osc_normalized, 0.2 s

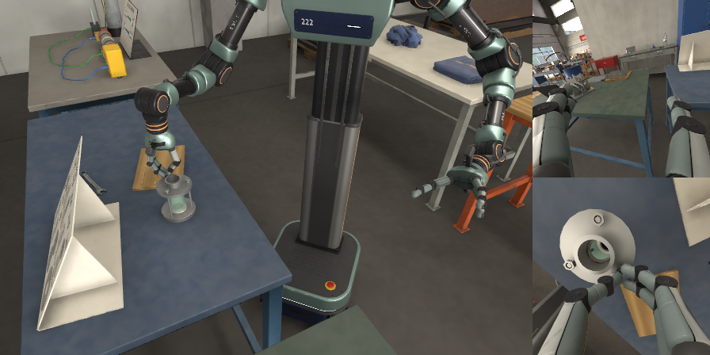R 480 -398 133, 0 0 -100, 26 -96 0, 0, tips 0 -7 144, 12 8 146, -12 10 146. L 468 381 247, 91 -40 -7, -41 -87 -28, 126, tips 0 75 145, 12 -74 147, -12 -74 147. Base. Camera 1235 228 808, -75 -29 -60, -36 93 0

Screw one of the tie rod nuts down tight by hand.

[0.005, -0.012, -0.001, -0.002, -0.001, 0.665, 0.98, 0.000, -0.055, 0.017, 0.000, 0.053, 0.019, 0.000, 0.000, 0.000, 0.001, -0.002, 0.000, 0.000, 0.000, 0.000, -1.00, 0.000, 0.000, 0.000, 0.000, 0.000, 0.000, 0.000, 0.000, 0.000, 0.000, 0.000, 0.000]
